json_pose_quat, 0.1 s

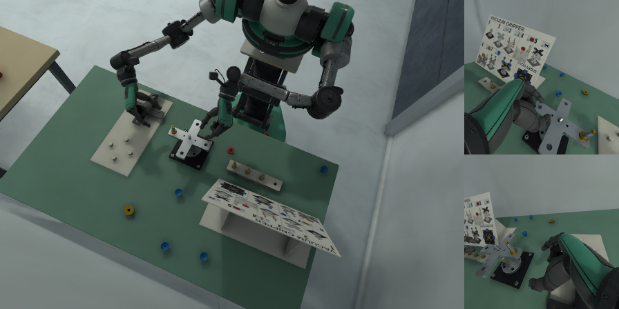R 581 -298 126, -1 77 -64, 100 1 0, 46, tips 15 5 124, 15 89 125, 6 44 74, -10 40 66, -21 39 59. L 573 -79 166, 57 -49 -67, -65 -76 0, 16, tips 15 -25 124, 15 -68 125, 6 -43 74, -10 -40 66, -22 -39 60. Base. Camera 951 120 1004, -37 -8 -92, -39 92 8
{"right": {"position": [0.581, -0.298, 0.126], "rotation": [0.303, -0.636, -0.644, -0.297], "gripper": 0.046, "thumb": [0.015, 0.005, 0.124], "index": [0.015, 0.089, 0.125], "middle": [0.006, 0.044, 0.074], "ring": [-0.010, 0.040, 0.066], "little": [-0.021, 0.039, 0.059]}, "left": {"position": [0.573, -0.079, 0.166], "rotation": [0.143, 0.856, -0.317, 0.383], "gripper": 0.016, "thumb": [0.015, -0.025, 0.124], "index": [0.015, -0.068, 0.125], "middle": [0.006, -0.043, 0.074], "ring": [-0.010, -0.040, 0.066], "little": [-0.022, -0.039, 0.060]}, "base": [0.000, 0.000, 0.000]}

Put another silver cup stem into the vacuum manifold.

{"right": {"position": [0.580, -0.298, 0.126], "rotation": [0.303, -0.636, -0.645, -0.297], "ring": [-0.010, 0.041, 0.066], "little": [-0.021, 0.040, 0.059]}, "left": {"position": [0.569, -0.024, 0.149], "rotation": [0.137, 0.862, -0.306, 0.381], "little": [-0.021, -0.039, 0.060]}}
